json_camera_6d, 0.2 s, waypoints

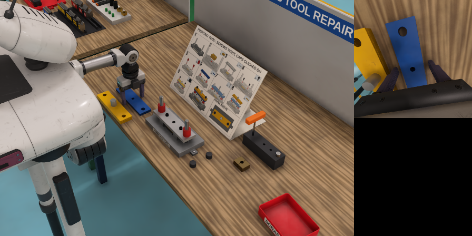R -190 -85 1804, 1 75 66, 82 -38 42, 78. Base. Camera 1140, -1 -75 -66
{"arm": {"position": [-0.190, -0.085, 1.804], "rotation": [-0.570, -0.540, 0.619, 0.822, -0.384, 0.422], "gripper": 0.078}, "base": [0.000, 0.000, 0.000]}

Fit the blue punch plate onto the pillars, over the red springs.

{"arm": {"position": [-0.190, -0.085, 1.804], "rotation": [-0.570, -0.540, 0.619, 0.822, -0.383, 0.422], "gripper": 0.038}, "base": [0.000, 0.000, 0.000]}
